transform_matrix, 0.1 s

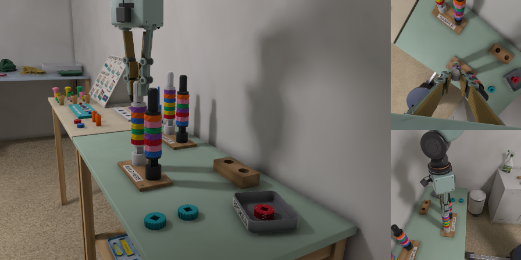R 863 -33 244, 0 0 -100, 47 -88 0, 25. Camera 559 -885 377, 48 83 -27, 87 -49 3
matrix: 0.883 0.469 0.000 0.863 0.469 -0.883 0.003 -0.033 0.001 -0.003 -1.000 0.244; gripper: 0.025

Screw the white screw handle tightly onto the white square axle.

matrix: 0.983 0.182 0.000 0.864 0.182 -0.983 0.003 -0.034 0.001 -0.003 -1.000 0.243; gripper: 0.000
